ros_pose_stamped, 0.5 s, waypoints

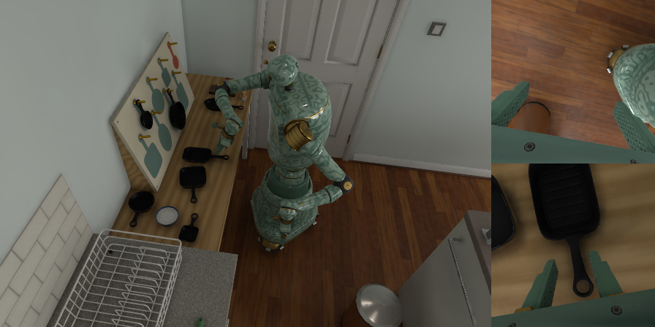R 436 -9 861, 40 -10 -91, -23 -97 0, 42. L 159 457 696, 2 -1 -100, -24 -97 0, 110. Base. Camera 543 1344 2218, -13 -67 -73, -99 15 4
right_pose: {position: {x: 0.4362, y: -0.0089, z: 0.8612}, orientation: {x: 0.971, y: -0.111, z: 0.210, w: 0.026}}
right_gripper: {position: 0.0424}
left_pose: {position: {x: 0.1590, y: 0.4567, z: 0.6958}, orientation: {x: 0.993, y: -0.121, z: 0.010, w: 0.002}}
left_gripper: {position: 0.1100}
base: {forward: 0.0000, left: 0.0000, turn_left: 0.000}

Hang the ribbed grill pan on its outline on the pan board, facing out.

right_pose: {position: {x: 0.4677, y: -0.0190, z: 0.8012}, orientation: {x: 0.971, y: -0.111, z: 0.210, w: 0.025}}
left_pose: {position: {x: 0.1589, y: 0.4566, z: 0.6958}, orientation: {x: 0.993, y: -0.121, z: 0.010, w: 0.002}}
base: {forward: 0.0001, left: 0.0001, turn_left: 0.001}
